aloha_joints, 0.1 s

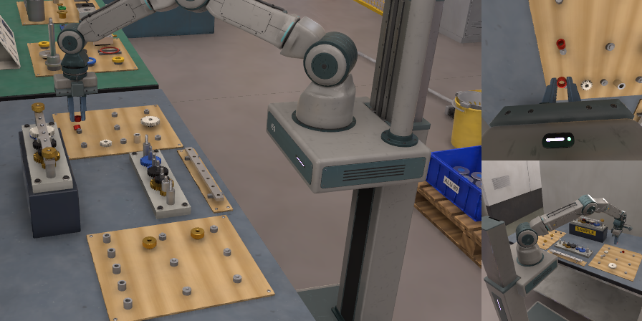R joints 38 66 21 57 -22 59 -111, 655 -327 75, 0 -1 -100, -100 -5 0, 19. Torso joints 580. Base. Camera 768 1485 870, -28 -84 -46, -96 29 5
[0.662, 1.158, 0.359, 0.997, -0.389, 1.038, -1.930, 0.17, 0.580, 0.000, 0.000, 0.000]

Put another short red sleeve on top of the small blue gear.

[0.669, 1.022, 0.363, 1.210, -0.383, 0.972, -1.872, 0.00, 0.580, 0.000, 0.000, 0.000]
